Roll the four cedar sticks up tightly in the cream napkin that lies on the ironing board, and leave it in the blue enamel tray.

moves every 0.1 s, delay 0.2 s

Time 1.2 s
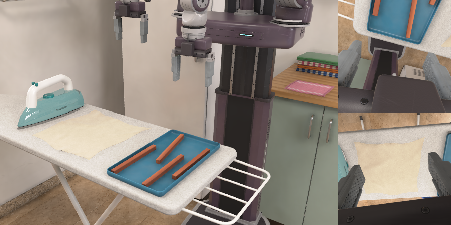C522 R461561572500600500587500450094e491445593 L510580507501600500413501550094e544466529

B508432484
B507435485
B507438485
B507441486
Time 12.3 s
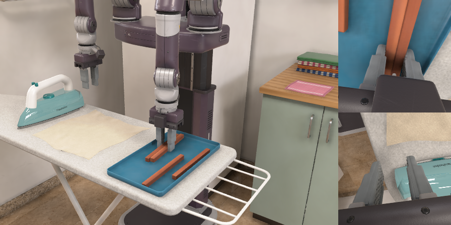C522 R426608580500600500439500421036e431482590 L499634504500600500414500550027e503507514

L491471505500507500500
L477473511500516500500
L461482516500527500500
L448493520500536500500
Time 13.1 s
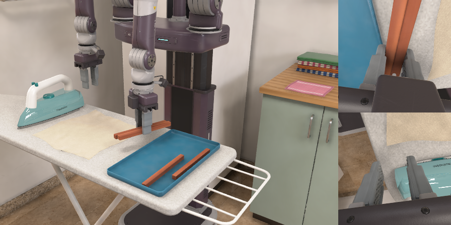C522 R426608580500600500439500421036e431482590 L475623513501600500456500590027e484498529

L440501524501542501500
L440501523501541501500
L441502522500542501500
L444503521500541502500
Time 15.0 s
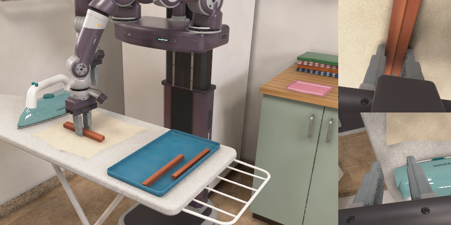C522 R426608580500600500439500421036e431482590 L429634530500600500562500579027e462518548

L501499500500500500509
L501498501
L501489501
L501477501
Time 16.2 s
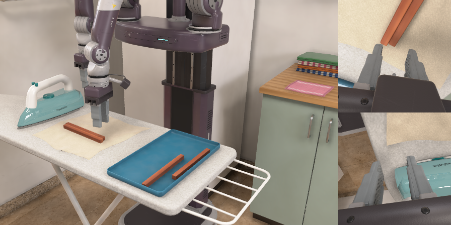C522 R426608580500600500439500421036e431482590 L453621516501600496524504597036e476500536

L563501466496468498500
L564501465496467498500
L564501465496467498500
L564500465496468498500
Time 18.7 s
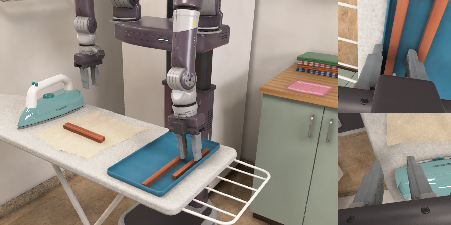C522 R426608580500600500439500421036e431482590 L517631480514599490420517557018e515509511

hold
hold
hold
hold
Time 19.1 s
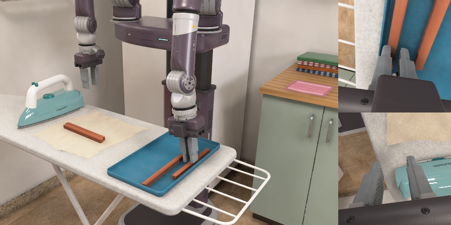C522 R426608580500600500439500421036e431482590 L517631480514598490420517557013e515510511

hold
L494502495
L489502490
L485502487
L485502486
L484502485
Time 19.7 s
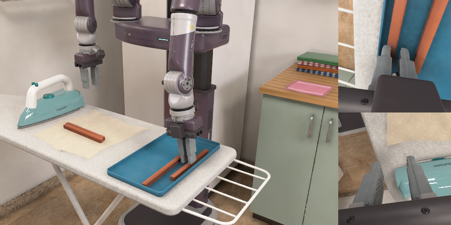C522 R426608581500600500439500421036e431482590 L514631477515598490420518557013e512511511

L485502486
L485502486
L485501486
L485501486
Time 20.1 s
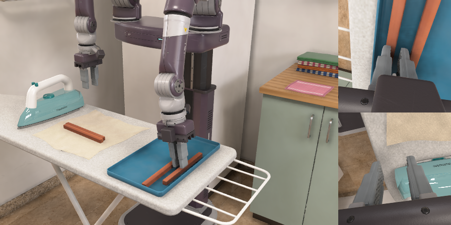C522 R426608580500600500439500421036e431482590 L508631471515598490420518557013e509515510

L487501487
L492499492
L497496497500500502500
L500494500502500505500
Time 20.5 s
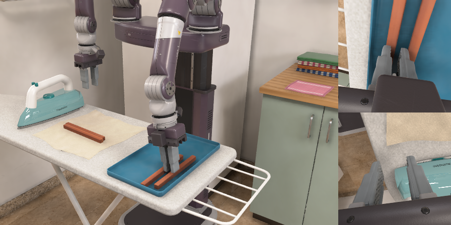C522 R426608580500600500439500421036e431482590 L502631465515598490420517557013e507518510

L501492502505500508500
L501492502506500509500
L500492500506500509500
L500495500504500507500
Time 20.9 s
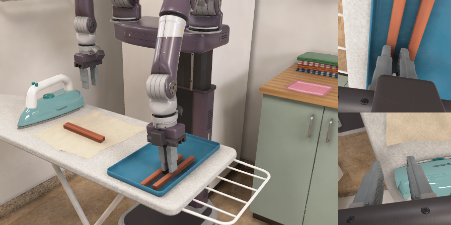C522 R426608580500600500439500421036e431482590 L502629465507600495419508558013e511516509

hold
hold
hold
L500498502500500500540
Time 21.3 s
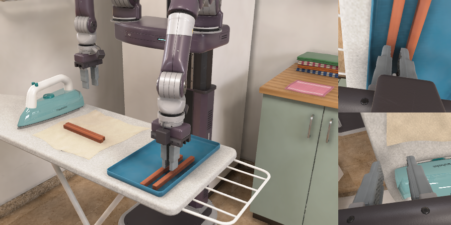C522 R426608580500600500439500421036e431482590 L502628465499600500418499558013e513516508

L500498501500500500540
L500499501500500500540
L500499501500500500518
hold
hold
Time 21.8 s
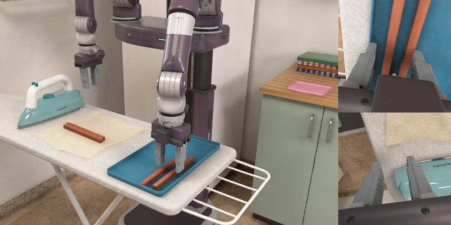C522 R426608580500600500439500421036e431482590 L502628465499600500418499558061e513516508

L499499504
L498500508
L497503510499501499500
L498507509
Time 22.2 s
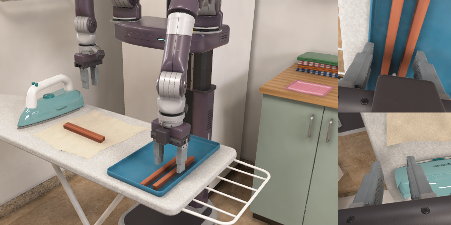C522 R426608580500600500439500421036e431482590 L502628466499600500418499558061e513516509

L498510505
L499512503
L500511502
hold
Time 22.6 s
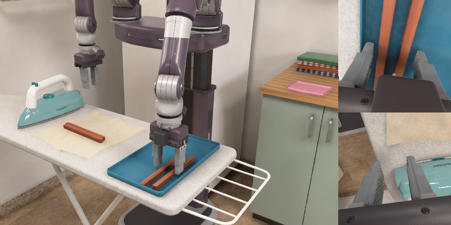C522 R426608580500600500439500421036e431482590 L501633468500600500419500559061e511518509

hold
hold
hold
L500499501500500500463
hold
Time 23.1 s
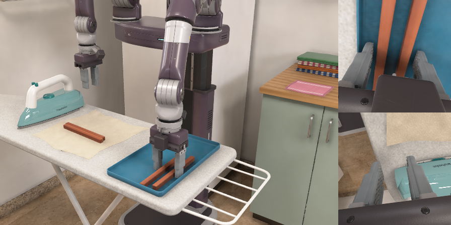C522 R426608580500600500439500421036e431482590 L501634468500600500419500559061e511520509

hold
hold
L500496501
L500484501
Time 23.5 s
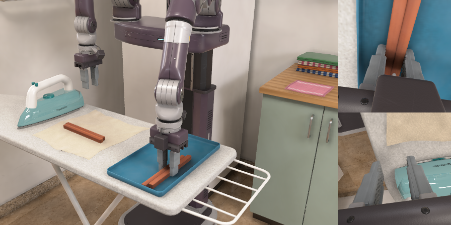C522 R426608580500600500439500421036e431482590 L501634468500600500419500559027e511520509

L497471504500502500507
L483469516500510500500
L467476529501521500500
L452486541501530500500
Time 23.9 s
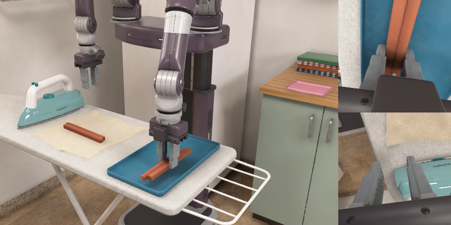C522 R426608580500600500439500421036e431482590 L497624472500600499425501566027e510511511

L443494548500535500500
L441498551500537500500
L442499551501537500500
L442499551501537500500
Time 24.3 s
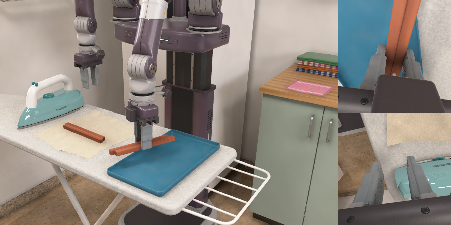C522 R426608580500600500439500421036e431482590 L474621491500600499466501594027e494503520

L441499551501538500500
L441498551501538501500
L441499551501538501500
L442499551500538501500
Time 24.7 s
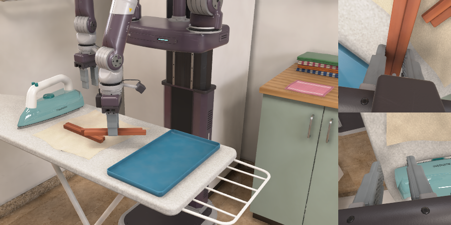C522 R426608580500600500439500421036e431482590 L450621513501600500520500598027e478503534

L446501547500535501500
L460511536501526501500
L476522521501515501500
L490524509500507501500
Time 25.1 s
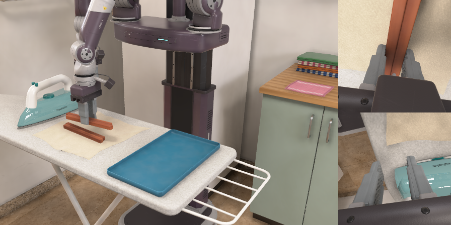C522 R425608581500600500439500421036e431482590 L431624529501600500559500581027e466508548

L497519502
L500510500
hold
L501499501
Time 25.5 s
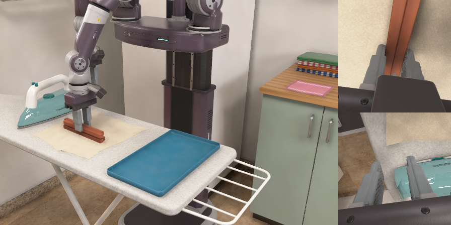C522 R426608580500600500439500421036e431482590 L429631530500600500562500579027e463515549

hold
hold
hold
L502499500
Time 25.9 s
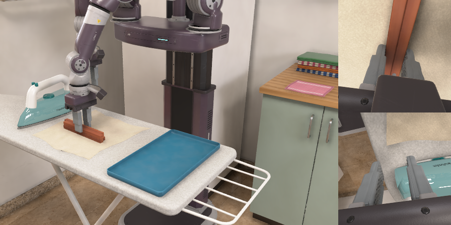C522 R426608580500600500439500421036e431482590 L429631531500600500562500579027e463515549

hold
L502499500
hold
hold
hold
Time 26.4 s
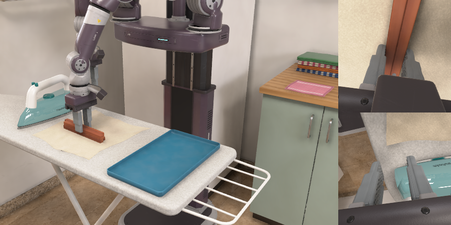C522 R426608580500600500439500421036e431482590 L429631530500600500562500579027e463515549

L501499501500500500510
L501499501500500500509
hold
L501499500
R497501493 L501493500
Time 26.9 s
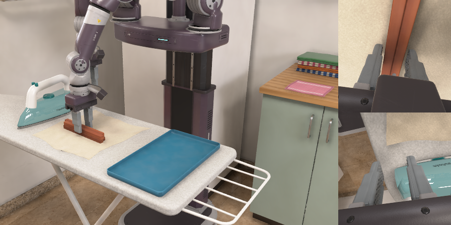C522 R426608580500600500439500421036e431482590 L429631530500600500562500579036e463515549

R490504479 L501482500
R483507464 L502476493
R477509452 L502478480
R473510445 L504487465
